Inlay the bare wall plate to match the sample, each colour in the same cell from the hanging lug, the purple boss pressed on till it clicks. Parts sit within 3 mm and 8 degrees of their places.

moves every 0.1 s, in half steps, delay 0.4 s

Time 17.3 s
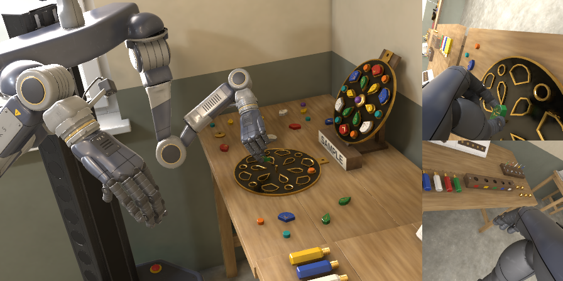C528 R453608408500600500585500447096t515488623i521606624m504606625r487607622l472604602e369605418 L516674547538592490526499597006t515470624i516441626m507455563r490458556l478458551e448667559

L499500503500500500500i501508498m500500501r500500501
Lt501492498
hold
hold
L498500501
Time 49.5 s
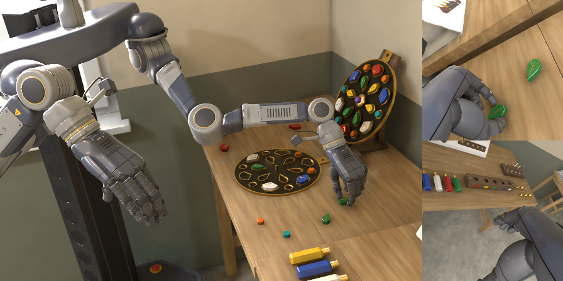C528 R453608408500600500585500447096t515488623i521606624m504606625r487607622l472604602e369605418 L566683497500600500454500589010t515470625i515434625m506457574r490460566l479461559e480632527

L499492503t501486495i502513495m500500497r500500497l500500497
L498480505t502481494i503517494l501500497
L488468512500498500500m500500497r500500497
L471464523500496500500m500500497r500500497l501499498e474500482
L451466537500494500500t501483494m500500497l500500498
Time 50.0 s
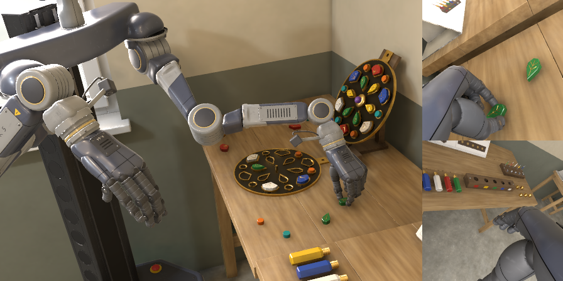C528 R453608408500600500585500447096t515488623i521606624m504606625r487607622l472604602e369605418 L566683497500600500454500589005t515468625i515438625m506456573r490460565l479461559e480632527

L435470549500492500500i502517494m500500497r500500497l500500498
L422480559500490500500m500500497r500500497l500500498
L416490565499488503500e432534497
L412496566499488503500t502483494i503517494m500500497r500499497l500499498e430532502
L412498566501488502500e431534509
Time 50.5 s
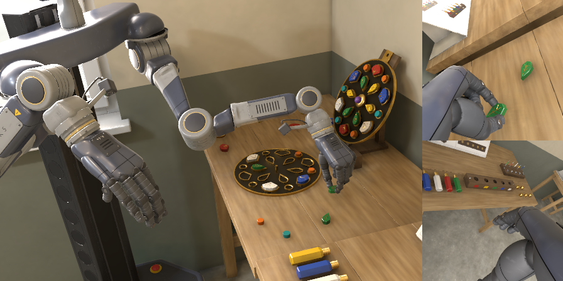C528 R453608408500600500585500447096t515488623i521606624m504606625r487607622l472604602e369605418 L558675503501600500451500587004t515467624i516439625m507456569r490460561l479460555e474633524

L412500566501488502500m500500497l500499498e432536515
L412502566501488502500e433532521
L422506559501490502500m500499498r500499499l500499499e438528523
L436512551501492502500e447522523
L452516538501494502500
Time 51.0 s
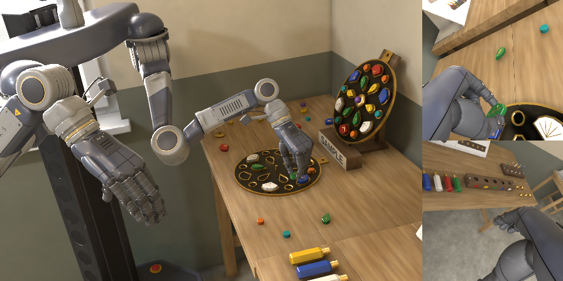C528 R453608408500600500585500447096t515488623i521606624m504606625r487607622l472604602e369605418 L535672520501600500441501581004t515467624i515439625m507456565r490459557l478459552e454644524

L470518525501496502500r499498499
L485518511
L495518504
L499512503
hold
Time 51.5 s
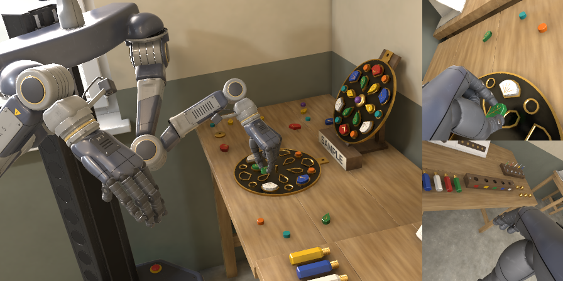C528 R453608408500600500585500447096t515488623i521606624m504606625r487607622l472604602e369605418 L517675533501600500435501576005t515467624i516439625m507455563r490458556l478458551e437651530

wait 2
L497504504498498501500
L497510504498496501500
L499512503
L499512503t502487496i502513496
L499508503t501496499i501504499
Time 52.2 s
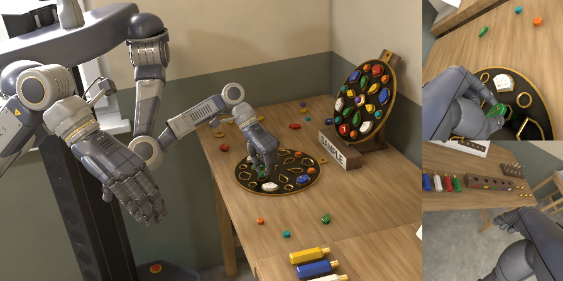C528 R453608408500600500585500447096t515488623i521606624m504606625r487607622l472604602e369605418 L516678534500600500434500575005t515467624i516439625m507455563r490457556l478458551e435652532

L501504502t500501500i500499500
Lt500502500i500498500
Lt500503500i500496500
L499502503t500504500i500496500
Lt500506500i499494500m500501505r500502504l501502502
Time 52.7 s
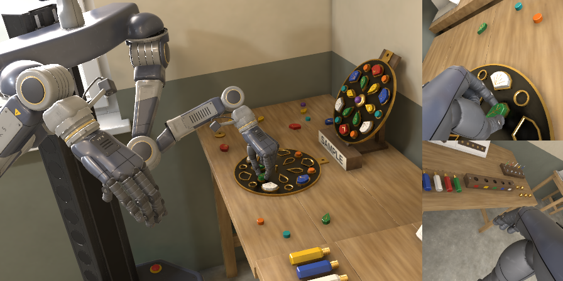C528 R453608408500600500585500447096t515488623i521606624m504606625r487607622l472604602e369605418 L516681534500600500433500574005t515467624i516439625m507455563r490457556l478458551e433653532

Li499495500m500502507r500501503l501503503
Lt500505500i499495500m500501509r500502507l500501504
L499498503m500500505r500500504l500501503
L499486503t500503500m499499504r500501503
L499472498t500498500i500501500m499500503r500501504l501501505
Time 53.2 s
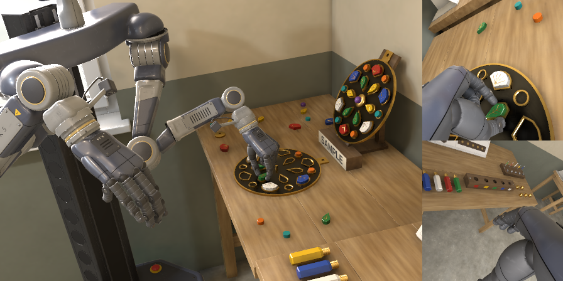C528 R453608408500600500585500447096t515488623i521606624m504606625r487607622l472604602e369605418 L516681534500600500433500574013t515473624i515433625m507456565r490458558l478459552e433653533

L498466486500498500500t501491499i501508499m500500501r500501502l501500503
L496466469t500497500i500502500m500500501r500500503l501500503
L493474444500496500500t501492498i501508498m500500499r500499500l500499500e479476479
L490484423500494500500t500504501i500498501m500500501r500500501l500500501e463472478
L488492406500494500500e456474483
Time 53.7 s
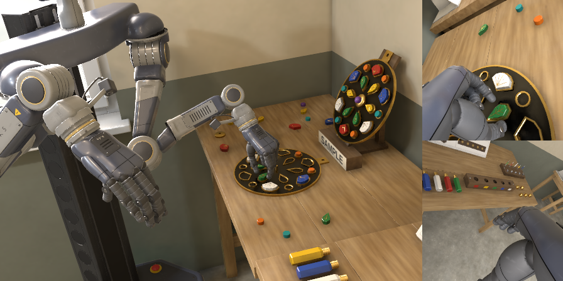C528 R453608408500600500585500447096t515488623i521606624m504606625r487607622l472604602e369605418 L516679534500600500433500574019t515476624i515429625m506457573r490459563l478461556e434652532

L487496398500492500500e456474488
L488498395499492498500e463472487
L488500395499494498500t500501500
L488504406499494498500
L490510423499494498500
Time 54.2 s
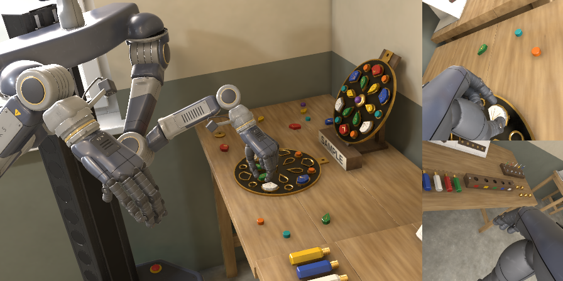C528 R453608408500600500585500447096t515488623i521606624m504606625r487607622l472604602e369605418 L514673516499600500430499571013t515472624i515432625m506457574r490460566l478461559e427646527

L492514446
L495514467498498501500
L498510486498498501500
hold
hold
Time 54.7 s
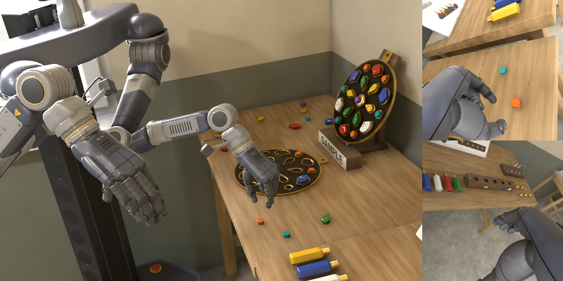C528 R453608408500600500585500447096t515488623i521606624m504606625r487607622l472604602e369605418 L511674489500600501425500566016t515475625i515431626m506457574r490460566l478461560e420640524

hold
hold
hold
hold
L500498504
hold
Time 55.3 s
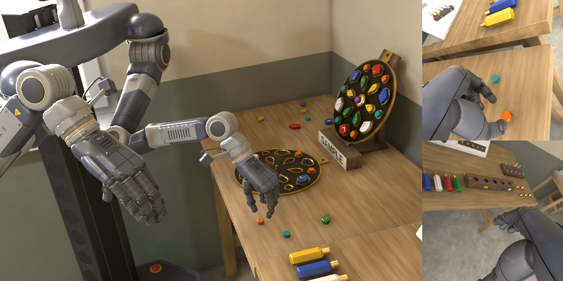C528 R453608408500600500585500447096t515488623i521606624m504606625r487607622l472604602e369605418 L510676484500600500424500565016t515475625i515431626m506457574r490460566l478461560e420640524

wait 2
L496520502e495502504
L493538503t500495500i500506500
L493532503t500494500
L497520504t500494500i500507500
Lt499495500i500507500
Lt500495500i501507500
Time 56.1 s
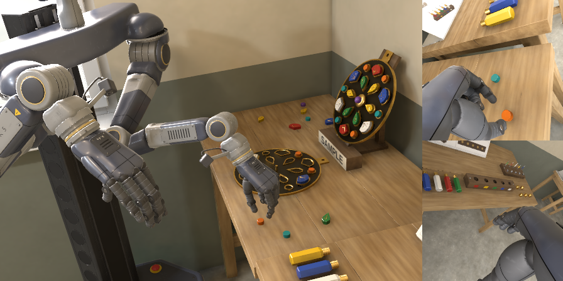C528 R453608408500600500585500447096t515488623i521606624m504606625r487607622l472604602e369605418 L510678485500600500424500565016t515475625i515431626m506457574r490460566l478461560e420640524

Lt500499499i501504499
Lt501493498i502509497m500500499l501500499
Lt501486495i502515494m500500497r500500497l501500497
L499492503t502481494i503518493
L498480505m500500497r500500497
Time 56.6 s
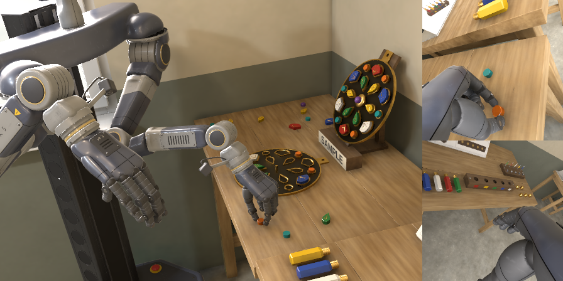C528 R453608408500600500585500447096t515488623i521606624m504606625r487607622l472604602e369605418 L510683485500600500424500565006t515468625i515438627m506457574r490460566l478461560e419642527

L499468521500494500500m500500497r500500497l501499497
L497464541500486500500m500500497
L497466568500476500500t503482494m500500497r500500497e479490501
L497472592500468500500m500500497r500499497l500500498e472492507
L496480608500462500500
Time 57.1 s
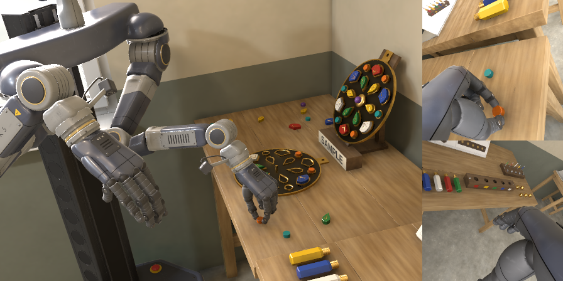C528 R453608408500600500585500447096t515488623i521606624m504606625r487607622l472604602e369605418 L509681485500600500424500565004t515468624i517441626m506457571r490460563l479461557e419642526

L496488617500460500500m500500497r500499497l500500498
L497500610501462502500
L498510594503468501500
L499516567502476499500m500499498r500499499l500499499e486500509
L498516543500484500500e490500507
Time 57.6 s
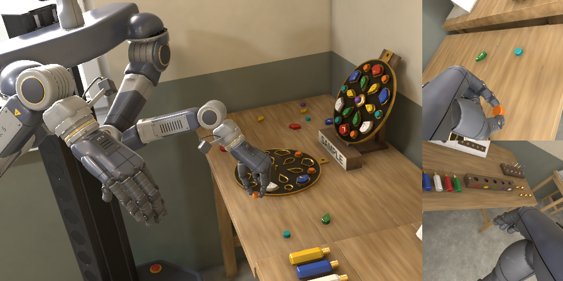C528 R453608408500600500585500447096t515488623i521606624m504606625r487607622l472604602e369605418 L509673508500600499409501541004t515467624i517441626m506457566r490459559l479460553e411641530

L498518523e494502507
L500518509t504482494m500499499r499499499l500499499e497504508
L501512502
hold
hold
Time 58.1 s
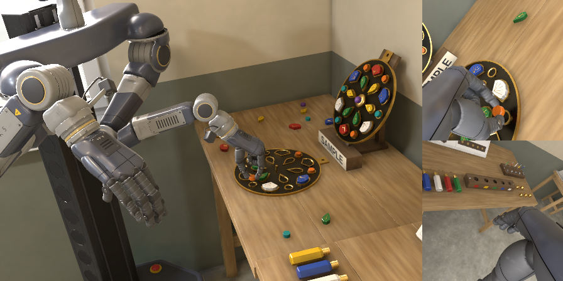C528 R453608408500600500585500447096t515488623i521606624m504606625r487607622l472604602e369605418 L508676526500600499402500520004t515467624i517441626m507456563r490458557l478459552e408642532

hold
L499504503
L499510503
L499512503
L499512503t503486496i501513496
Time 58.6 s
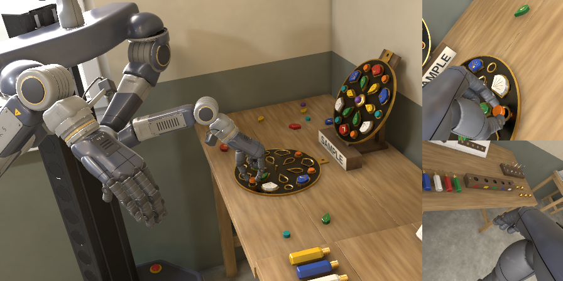C528 R453608408500600500585500447096t515488623i521606624m504606625r487607622l472604602e369605418 L508678527500600500402500519005t516467624i517441626m507455563r490457556l478458551e408643533

L499508503t501495499i500504499
L499504503t500501500i500499500
Lt499502500i500498500
Lt500503500i500496500
Lt500503499i500495500
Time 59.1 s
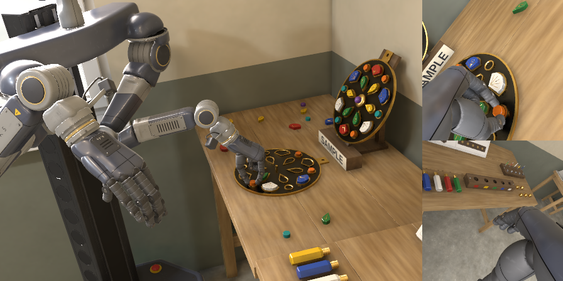C528 R453608408500600500585500447096t515488623i521606624m504606625r487607622l472604602e369605418 L508681527500600500402500519005t516468625i517441626m507455563r490457556l478458551e407643535

Lt500504499i499492500m500501505r500500503l500501504
Lt499502500i498491501m500502507r500501504l500501503
Li497493500m500501508r500502507l501502506
L499498503i498497500m500500506r500501504l500500503
L499486503m500500505r500499504l500499503
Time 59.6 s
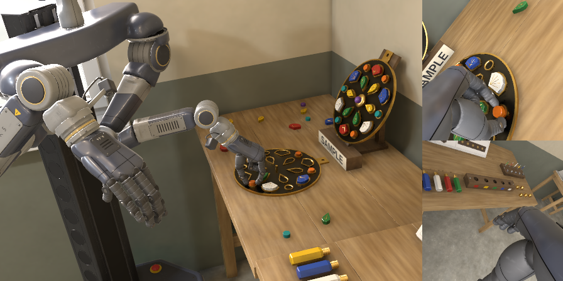C528 R453608408500600500585500447096t515488623i521606624m504606625r487607622l472604602e369605418 L508681527500600500402500519011t516472624i517438625m507455563r490457556l478458551e407643535

L500472500t500501500m500500502r500500502l500500502
L505466482500502500500m500500502r500500502
L511466462500504500500i501501500
L518474436500508500500r500500501l501500501
L525484413500512500500r500501501l501500501
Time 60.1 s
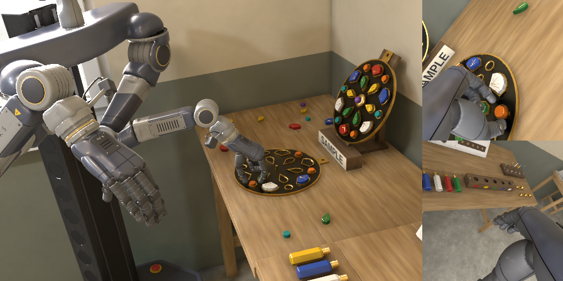C528 R453608408500600500585500447096t515488623i521606624m504606625r487607622l472604602e369605418 L508678527500600500402500519015t515474625i515430625m507457573r490458564l478459557e408643534

L529492393500514500500i500501500
L532496381500516500500r500501501l500501501e538474460
L533500378499516498500e545472459
L534502380497516499500e547474464
L529506393497516499500e549478472
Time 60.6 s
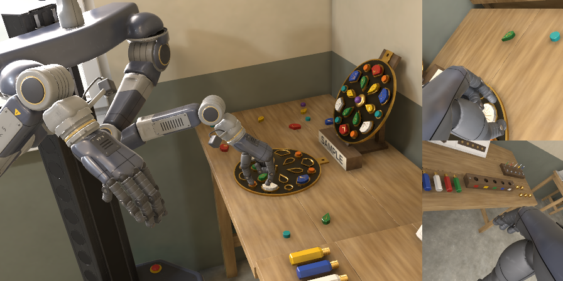C528 R453608408500600500585500447096t515488623i521606624m504606625r487607622l472604602e369605418 L514673507499600500404499528016t515475625i516431625m507456574r490460565l479460559e415638525

L524514411497512499500e543484479
L516518435497508499500
L510516460497506499500
L505510482
hold
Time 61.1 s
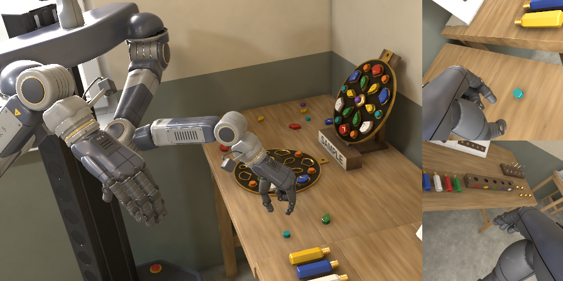C528 R453608408500600500585500447096t515488623i521606624m504606625r487607622l472604602e369605418 L522674478499600501409499540016t515475625i515431625m507456574r490460566l478461560e425632517

hold
hold
L498518501
L498534501t500495500i500504500
L499530503t500494500i500505500
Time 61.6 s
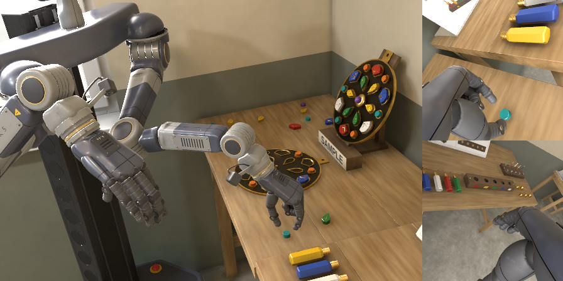C528 R453608408500600500585500447096t515488623i521606624m504606625r487607622l472604602e369605418 L524677470500600500410500543016t515475625i515431625m507456574r490460566l478461560e431631515

L500518504i500505500
L500508504t500495500i500505500
L499502503t500495500i500505500
Lt500495500i500505500
Lt500498499i500503499
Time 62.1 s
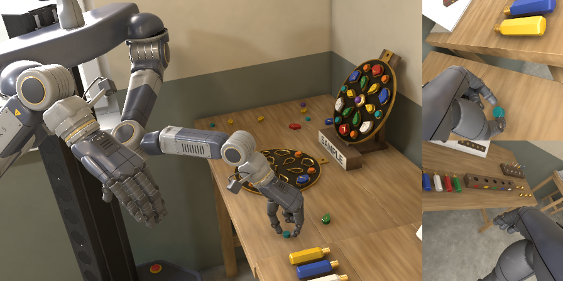C528 R453608408500600500585500447096t515488623i521606624m504606625r487607622l472604602e369605418 L524682470500600500410500544010t515470625i515435626m507456574r490460566l478461560e431634516

L499500503t500492497i501508497m500500499r500500499l501500499
L499492503t501485495i502514495m500500497r500500497l501500497
L500480504t502481494i503517494
L502468519m500500497r500500497
L505462538m500500497r500500497l501499497e493488494
L509464560m500500497e494492496
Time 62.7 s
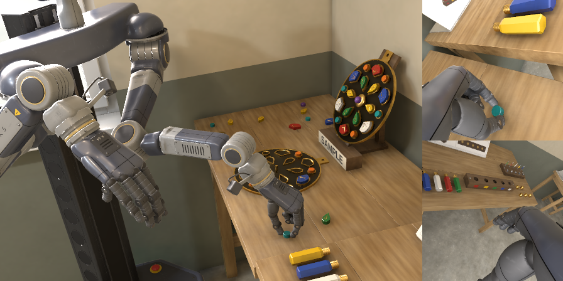C528 R453608408500600500585500447096t515488623i521606624m504606625r487607622l472604602e369605418 L524683470500600500410500543005t515468624i515439625m507456574r490460566l479461559e431634516

L513472578m500500497r500500497e498500501
L517482596m500500497r500499497l500500498e504510505
L519488606e510514506
L519494609m500500497r500499497l500500498e517516507
L518498607e524518509
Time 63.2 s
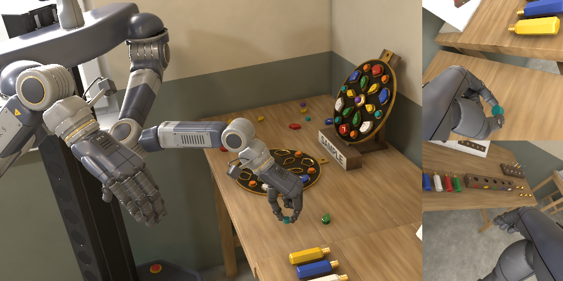C528 R453608408500600500585500447096t515488623i521606624m504606625r487607622l472604602e369605418 L525675477500600500410500543004t515466624i516439625m507456569r490460561l479460555e430632516

L516504594t502483494m500500497r500499498l500499498e526520508
L514512580e524518509
L511516559
L506516539m500499499r500498499l500499500
L503518521
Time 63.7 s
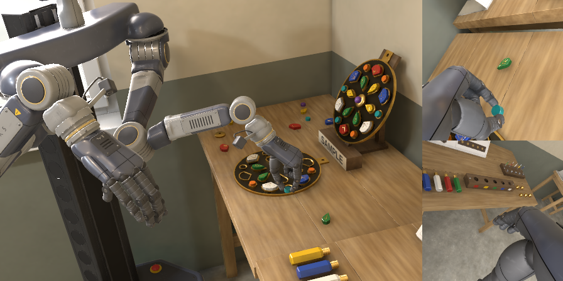C528 R453608408500600500585500447096t515488623i521606624m504606625r487607622l472604602e369605418 L530672505500600499410500544004t515466624i516439625m507456565r490459557l479460552e433636518

L501518506
L498510501
L498502501
hold
hold
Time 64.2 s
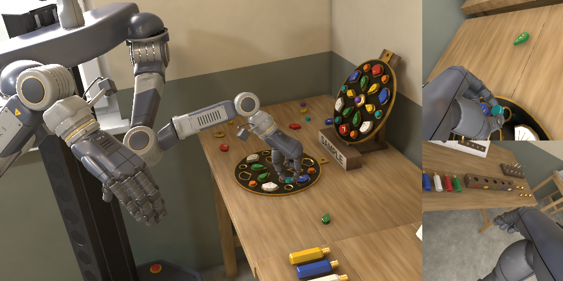C528 R453608408500600500585500447096t515488623i521606624m504606625r487607622l472604602e369605418 L533677519500600500410500544004t515466624i516439625m507455563r490457556l478459551e437641520

L499506503
L497512504
L499514503
L499512503t501488496i502513496
L499508503t500496499i500504499
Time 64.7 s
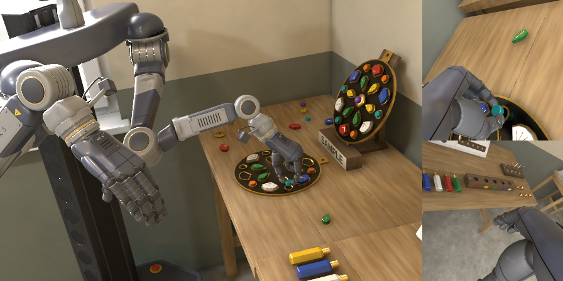C528 R453608408500600500585500447096t515488623i521606624m504606625r487607622l472604602e369605418 L533678519500600500410500543004t515466624i516439625m507455563r490457556l478458551e436641521

L499504503t500501500i500499500
Lt500502500i500498500
Lt500502500i500496500
Lt500503500i500495500
Lt500505500i499493501m500501505r500502504l500501501
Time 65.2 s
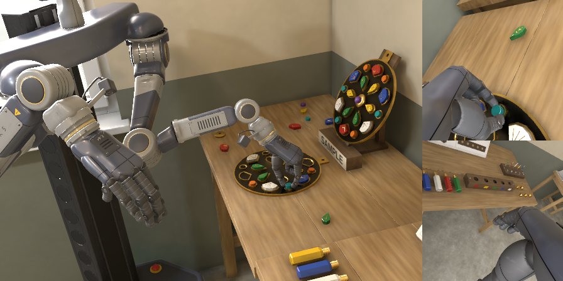C528 R453608408500600500585500447096t515488623i521606624m504606625r487607622l472604602e369605418 L533681519500600499410500543005t515467624i515439625m507455563r490457556l478458551e436643522

Li499494500m500501506r500501504l501502505
Lt500505499m499500506r500502507l500501504
L499498503t500503500m499500504l500501503
L499486503i500500501m499499504r499500504l500500502
L502472499t500501500i500499500m500500502r500500502
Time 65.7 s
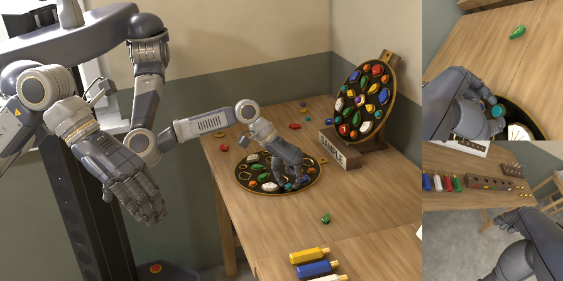C528 R453608408500600500585500447096t515488623i521606624m504606625r487607622l472604602e369605418 L533681519500600500410500543012t515471624i515434625m507456565r490458558l478459552e436643522

L507466486i500501500m500500502r500500502l501500502e511478481
L516466468m500500502e515470475
L528472442r500500502l500500502e522468476
L538482422m500500502r500501501e527468478
L544492406e534468479
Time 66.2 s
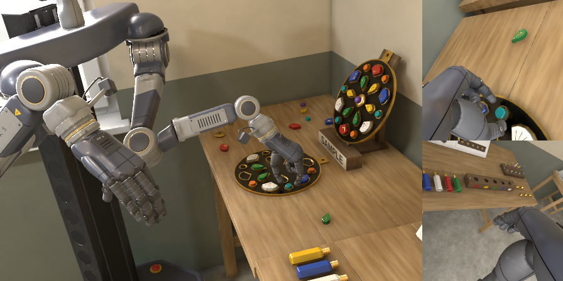C528 R453608408500600500585500447096t515488623i521606624m504606625r487607622l472604602e369605418 L533678518500600500410500543017t515475624i515430626m506456571r490459564l478460557e436642521

L547498398499498498500l501500501e540470481
L544506406e540474487
L537512420m500500501l501501501
L526516443
L514516464
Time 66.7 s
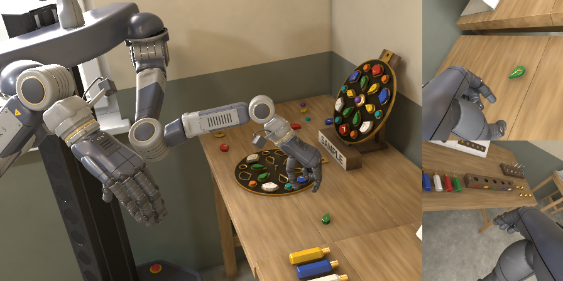C528 R453608408500600500585500447096t515488623i521606624m504606625r487607622l472604602e369605418 L542673498499600500410499543017t515476624i515431625m506456573r490460566l478460559e443633515

L506510484
hold
L499500503
L499500503500500500500
hold
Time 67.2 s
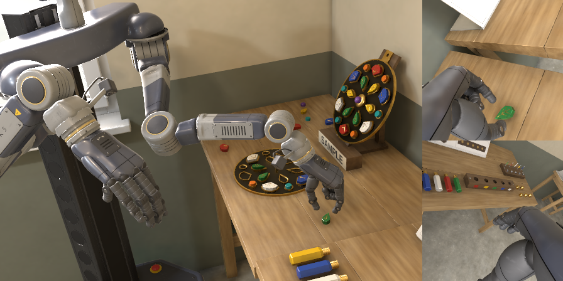C528 R453608408500600500585500447096t515488623i521606624m504606625r487607622l472604602e369605418 L550676481500600500410500543017t515476624i515431625m506456574r490460566l479461560e453629513

L499502503
L499516503
L499532503t500497500i500504500
L499530503t500496500i500505500
L499520503i500505500
Lt500497500i500505500
Lt500497500i500505500
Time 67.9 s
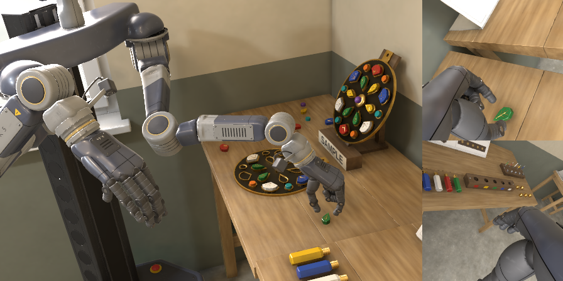C528 R453608408500600500585500447096t515488623i521606624m504606625r487607622l472604602e369605418 L550679480500600500410500543017t515476624i515431625m506456574r490460566l479461560e453630514

Lt500497500i501505500
Lt500497500i501506500
Lt500501500i501506500
L497492504t500495499i501507498m500500499l500500499
L498480505500498500500t501488497i502512495m500500497r500500497l500500498
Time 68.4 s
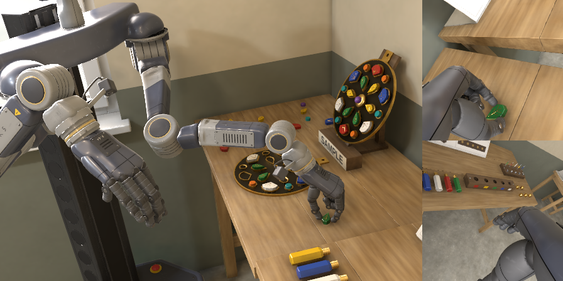C528 R453608408500600500585500447096t515488623i521606624m504606625r487607622l472604602e369605418 L550683480500600500410500543010t515471624i515437626m506456574r490460566l479461560e453632515

L497468512500488500500t502481494i503515493l501500497
L496462524500476500500i502514494m500500497r500500497e486484489
L493464541500458500500t502482494i502516494m500500497r500500497l501500497e478488491
L491470555500444500500m500500497r500500497e476496496
L490480567500432500500m500500497r500500497l500500497e479500499
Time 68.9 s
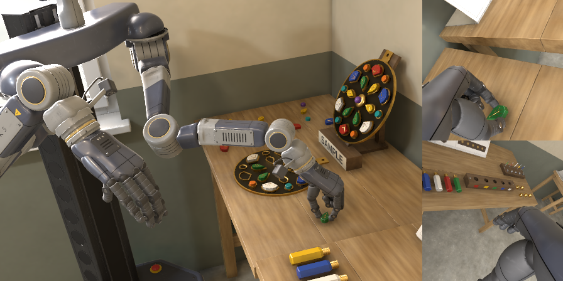C528 R453608408500600500585500447096t515488623i521606624m504606625r487607622l472604602e369605418 L550681481500600500409500542007t515471624i516441625m506456573r490460565l479461559e453631515

L489488574500424500500
L487494575500422500500t502484495m500500497r500500497l500500498
L488498577501422502500
L488500577501422502500
L490500576503422501500m500500497r499499499l500499499e527490496
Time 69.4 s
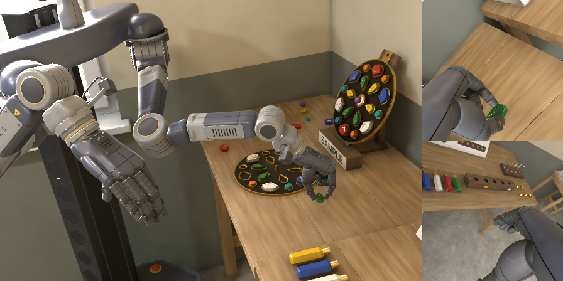C528 R453608408500600500585500447096t515488623i521606624m504606625r487607622l472604602e369605418 L548673492500600500400500500005t515469624i516440625m506456569r491461561l479461555e447629513

L488500577503422501500e533486495
L488498577501422502500e541486498
L487498575500422500500m500499498r500499499l500499499e549484501
L488500577500422500500e555482503
L488500577501422502500e561482507
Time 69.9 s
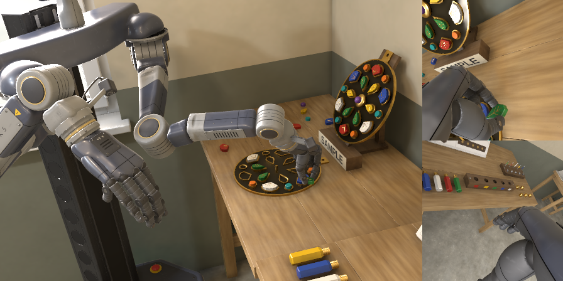C528 R453608408500600500585500447096t515488623i521606624m504606625r487607622l472604602e369605418 L545672513500600500426500432006t515469624i516440625m507456566r491461558l479461553e448630513

L489500574501422502500r500498499l500499499e564482509
L489500574500422500500e566482513
L489500574498424501500e564482518
L488504568498432501500e559486521
L489510556500444500500e551482518
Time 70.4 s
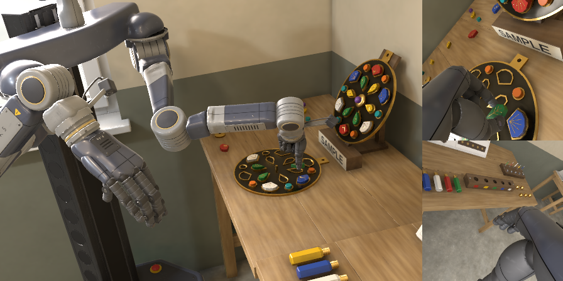C528 R453608408500600500585500447096t515488623i521606624m504606625r487607622l472604602e369605418 L541672535500600500500500400006t515469624i516440625m507455562r490459557l478459551e464625514

L493514541501460502500e539476512
L495516527500474500500e528484509
L497518512500488500500
L498518505500496500500
L499512503
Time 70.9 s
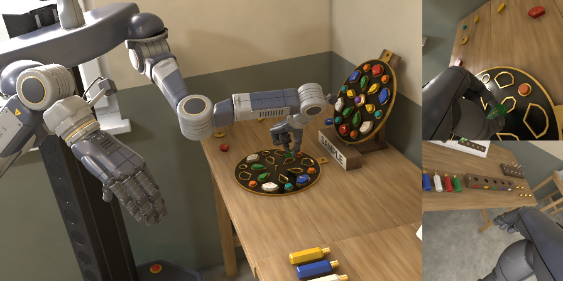C528 R453608408500600500585500447096t515488623i521606624m504606625r487607622l472604602e369605418 L539674551500600500556500417006t515469624i516440625m507455562r490458556l478458551e476621518

hold
hold
L499506503
L496512502
L496514502
